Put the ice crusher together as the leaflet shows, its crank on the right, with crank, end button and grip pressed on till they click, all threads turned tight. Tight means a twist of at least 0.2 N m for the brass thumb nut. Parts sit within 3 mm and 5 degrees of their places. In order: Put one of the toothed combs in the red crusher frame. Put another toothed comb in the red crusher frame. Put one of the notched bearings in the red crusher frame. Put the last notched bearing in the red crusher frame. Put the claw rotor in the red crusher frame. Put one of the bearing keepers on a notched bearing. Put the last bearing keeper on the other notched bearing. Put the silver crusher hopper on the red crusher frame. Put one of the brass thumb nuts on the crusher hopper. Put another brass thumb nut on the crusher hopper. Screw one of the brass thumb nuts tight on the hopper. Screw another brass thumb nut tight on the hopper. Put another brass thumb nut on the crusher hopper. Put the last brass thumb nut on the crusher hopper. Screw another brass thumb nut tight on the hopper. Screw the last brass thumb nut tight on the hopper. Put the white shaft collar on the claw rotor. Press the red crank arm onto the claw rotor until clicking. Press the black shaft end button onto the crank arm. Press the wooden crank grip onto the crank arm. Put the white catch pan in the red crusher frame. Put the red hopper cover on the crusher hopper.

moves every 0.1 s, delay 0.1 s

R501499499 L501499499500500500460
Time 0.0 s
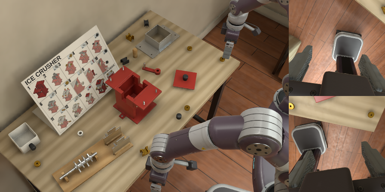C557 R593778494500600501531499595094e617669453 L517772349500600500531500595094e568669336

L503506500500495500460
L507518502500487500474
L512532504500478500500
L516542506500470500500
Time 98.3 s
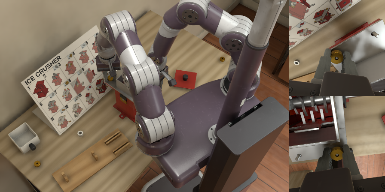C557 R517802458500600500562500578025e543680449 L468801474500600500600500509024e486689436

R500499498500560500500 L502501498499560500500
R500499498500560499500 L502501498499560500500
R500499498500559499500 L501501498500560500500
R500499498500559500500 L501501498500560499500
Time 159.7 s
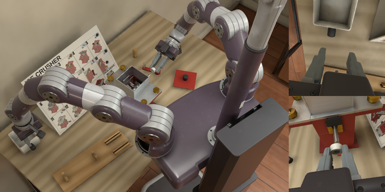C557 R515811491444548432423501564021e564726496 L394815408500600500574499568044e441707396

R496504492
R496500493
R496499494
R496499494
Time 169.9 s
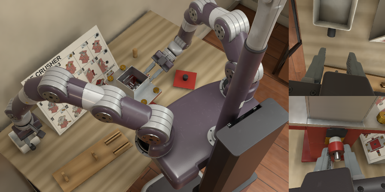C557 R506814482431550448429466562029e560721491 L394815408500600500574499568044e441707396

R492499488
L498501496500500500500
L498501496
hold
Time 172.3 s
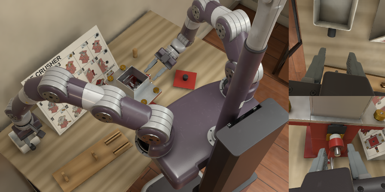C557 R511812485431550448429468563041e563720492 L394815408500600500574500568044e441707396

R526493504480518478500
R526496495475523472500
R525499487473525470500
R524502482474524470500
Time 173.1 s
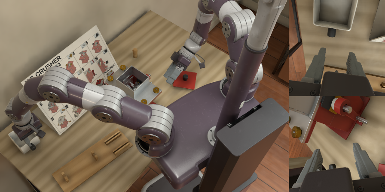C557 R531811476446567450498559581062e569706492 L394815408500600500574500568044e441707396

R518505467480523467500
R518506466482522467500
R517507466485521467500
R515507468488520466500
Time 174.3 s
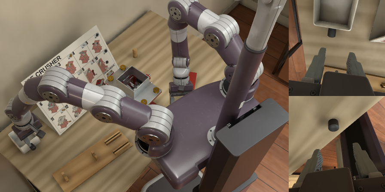C557 R544825445504584446599502510062e540707480 L394815408500600500574500568044e441707396

hold
hold
hold
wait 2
R500500500
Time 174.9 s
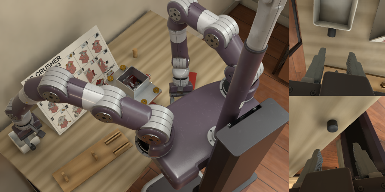C557 R545825445505584447600499508062e539708480 L394815408500600500574500568044e441707396

hold
hold
hold
R502503500500507500480
R502509500500514500500
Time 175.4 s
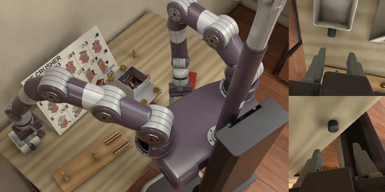C557 R544826445505584447600500508062e539708480 L394815408500600500574500568044e441707396

R501519501500517500500
R499527502500516500500
R499527501501510500500
R501521500
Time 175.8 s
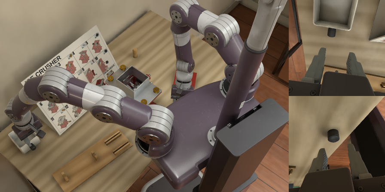C557 R544834445493584446599499485042e542717484 L394815408500600500574500568044e441707396

R501510500
R501502500
hold
R502500500500500500460
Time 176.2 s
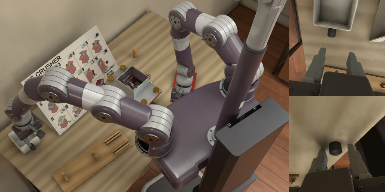C557 R543839445491585447598499482042e541722485 L394815408500600500574500568044e441707396

R501500500500500500460
R501499500500500500475
R501499500
hold
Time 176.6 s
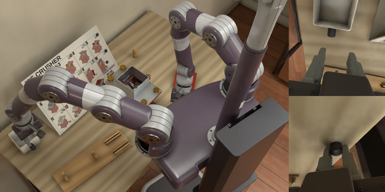C557 R543839445491585447598499482023e541722485 L394815408500600500574500568044e441707396

hold
R500491501500497505500
R498482503500492511500
R496477506501485519500
R492474511502479527500
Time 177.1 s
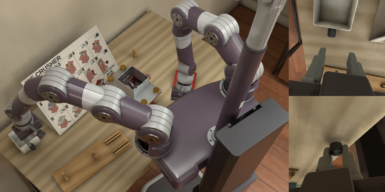C557 R543836446488584447599507488023e544719485 L394815408500600500574500568044e441707396

R489472518505475532500
R486471525507473534500
R483471531510471535500
R482473535512471536500
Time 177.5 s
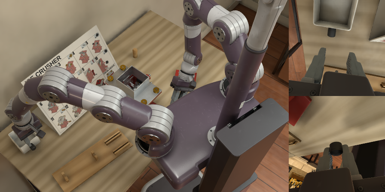C557 R538824454469578446584549523023e555710488 L394815408500600500574500568044e441707396

R481476538515471536500
R481478539517470536500
R482481539519469535500
R483484538520469535500
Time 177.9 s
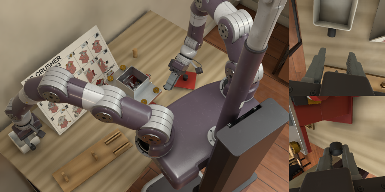C557 R529813470454569445530571564023e563705491 L394815408500600500574500568044e441707396

R483486535520470535500
R484490530521470535500
R486493524521471534500
R488496518520473531500
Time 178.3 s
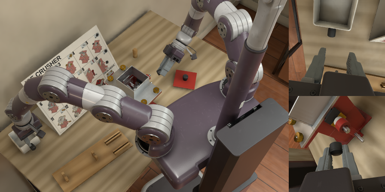C557 R523808484447561441470551581023e565710495 L394815408500600500574500568044e441707396

R490499510517478526500
R493501503512483520500
R497501500507491511500
hold
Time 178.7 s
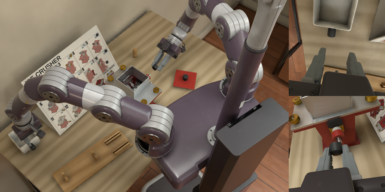C557 R517807491445553436426504567023e564716497 L394815408500600500574500568044e441707396

hold
R501500499500500500500
hold
R500504499
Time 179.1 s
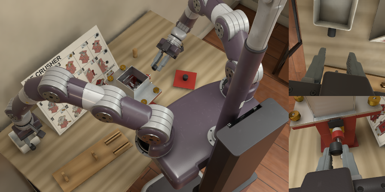C557 R517807491445553436424500565023e563717497 L394815408500600500574500568044e441707396

R497513498499500500500
R495518496498500500500
R494516495
R494511495
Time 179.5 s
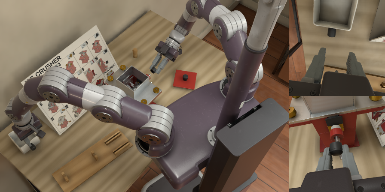C557 R515812490445552434424501565023e562722498 L394815408500600500574500568044e441707396

R495504494500500500500
R496500493
R496499493
R497499494
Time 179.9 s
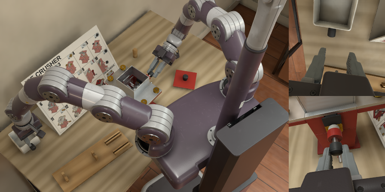C557 R512815487445552434424501565023e559724498 L394815408500600500574500568044e441707396

hold
hold
hold
R498500496
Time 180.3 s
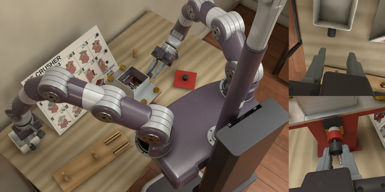C557 R511815486445552434424501565023e558724497 L394815408500600500574500568044e441707396

R496499492
R495499491
R494500491
R494500491
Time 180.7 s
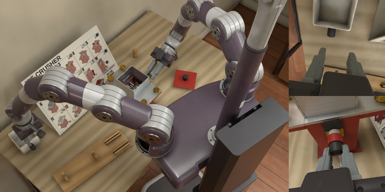C557 R510815485445552435424501565023e557723496 L394814408500600500574500568044e441707396

hold
hold
R498500495
R501500498
